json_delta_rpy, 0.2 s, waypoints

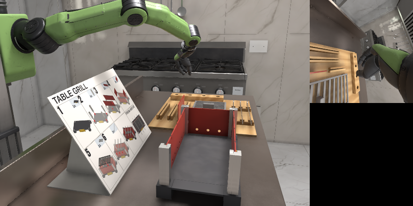R 521 -583 1073, 41 -23 -88, 55 83 3, 21, tips 15 29 124, 24 65 126, 6 65 125, -10 40 66. Base. Camera -708 -908 1318, 89 35 -30, 36 -93 -2

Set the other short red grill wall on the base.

{"arm": {"position": {"x": 0.7, "y": 1.2, "z": 0.4}, "rotation": {"roll": -0.1, "pitch": 0.0, "yaw": 0.0}, "thumb": {"thumb_x": 0.0, "thumb_y": 0.1, "thumb_z": 0.0}, "middle": {"middle_x": 0.0, "middle_y": -0.1, "middle_z": 0.0}, "ring": {"ring_x": 0.0, "ring_y": 0.1, "ring_z": -0.4}}, "base": {"forward": 0.2, "left": 0.0, "turn_left": -1.6}}
